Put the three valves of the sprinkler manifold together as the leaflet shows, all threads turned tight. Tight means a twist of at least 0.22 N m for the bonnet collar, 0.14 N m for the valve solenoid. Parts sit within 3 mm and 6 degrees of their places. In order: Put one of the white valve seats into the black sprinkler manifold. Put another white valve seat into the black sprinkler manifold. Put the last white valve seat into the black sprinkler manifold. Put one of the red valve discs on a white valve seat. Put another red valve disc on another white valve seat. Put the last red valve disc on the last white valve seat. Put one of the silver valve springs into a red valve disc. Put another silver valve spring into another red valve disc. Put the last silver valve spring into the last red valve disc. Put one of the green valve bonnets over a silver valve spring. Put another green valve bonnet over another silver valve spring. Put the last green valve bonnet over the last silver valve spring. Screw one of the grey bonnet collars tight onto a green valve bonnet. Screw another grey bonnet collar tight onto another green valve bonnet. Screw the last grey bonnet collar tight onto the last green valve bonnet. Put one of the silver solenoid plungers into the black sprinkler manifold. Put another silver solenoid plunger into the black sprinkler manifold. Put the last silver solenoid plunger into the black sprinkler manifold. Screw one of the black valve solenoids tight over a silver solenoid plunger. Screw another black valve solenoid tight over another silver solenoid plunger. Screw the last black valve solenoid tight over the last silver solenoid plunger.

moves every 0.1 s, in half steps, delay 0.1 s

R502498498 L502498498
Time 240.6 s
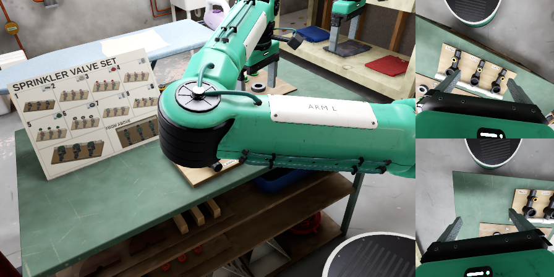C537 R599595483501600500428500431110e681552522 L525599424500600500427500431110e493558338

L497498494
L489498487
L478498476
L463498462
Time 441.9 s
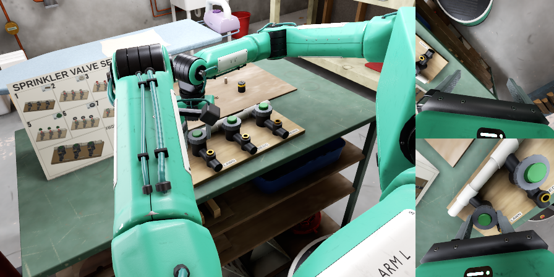C537 R483639435500600500597500477055e550594499 L475599351500600500462500408110e497562263

R502500500500532500500
hold
hold
R502498502500496502500
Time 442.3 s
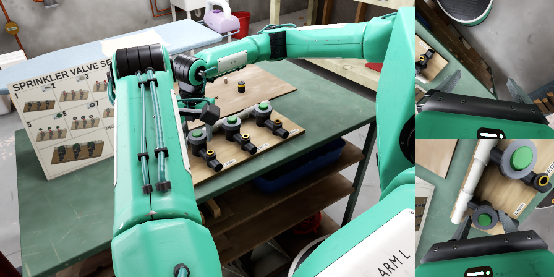C537 R483639435500600500593500463065e550595499 L475599352500600500462500408110e497562263

R502498502500478502500
R502498500500454500500
R502498500500428500500
R502498500500408500500
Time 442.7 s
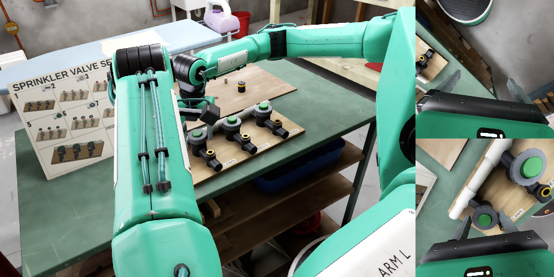C537 R483639435500600500600500496065e550594499 L475599351500600500462500408110e497562263

R502496500500400500500
R502496500502398500500
R502498500502396500500
R502498500500396500500
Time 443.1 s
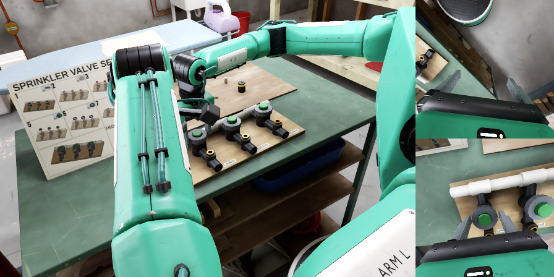C537 R483639435500600501580499559065e550592499 L475599351500600500462500408110e497562263

R500498500500398500500
R502498500500398502500
R504498500500396500500
R504498500500396500500
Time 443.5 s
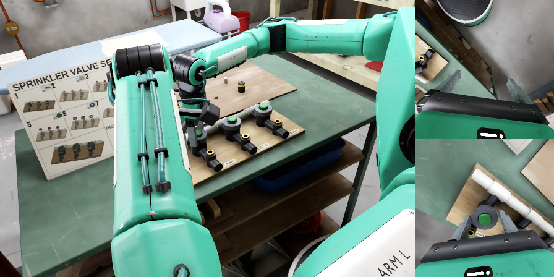C537 R483639435500600500515500599065e549589500 L475599351500600500462500408110e497562263

R502498500500398500500
R502498500500398500500
R502498500500396502500
R502498500500396502500
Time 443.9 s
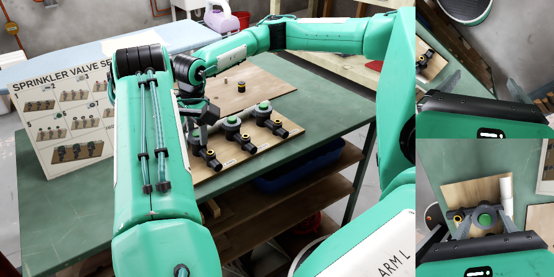C537 R483639435500600500440500580065e549587500 L475599351500600500462500408110e497562263

R504498502502396500500
R504498500502398500500
R502498500500398500500
R502498502500398500500
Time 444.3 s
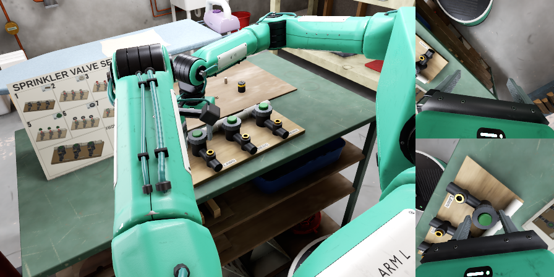C537 R483639435500600500401500514065e549585500 L475599351500600500462500408110e497562263

R502498502500396500500
R502498500502396500500
R502498500502398500500
R504498500500402500500
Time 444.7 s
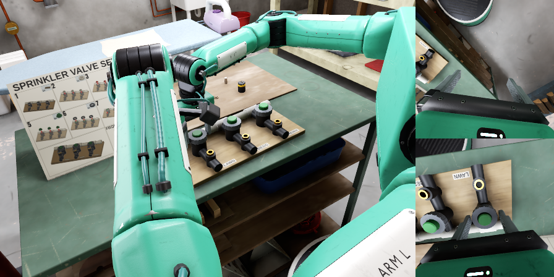C537 R483639435500600500420500440065e549584500 L475599351500600500462500408110e497562263

R504500502500418500500
R502500502500442500500
R502498500500470500500
R502496500500490500500
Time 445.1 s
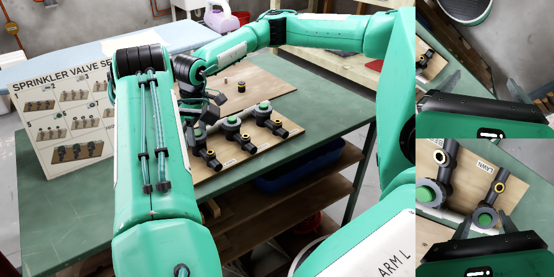C537 R483639435500600500464500407065e549583501 L475599351500600500462500408110e497562263

R502498500
R502498500500500500482
hold
hold
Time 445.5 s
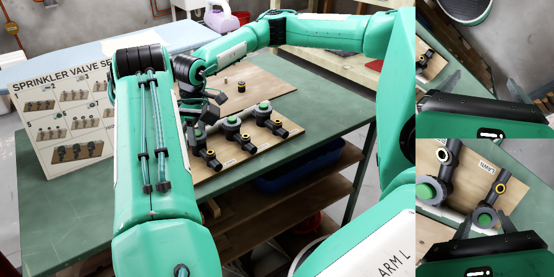C537 R483639435500600500465500406056e549583500 L475599351500600500462500408110e497562263

hold
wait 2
R502498502500522502500
R502498502500548502500
R502498502500574500500
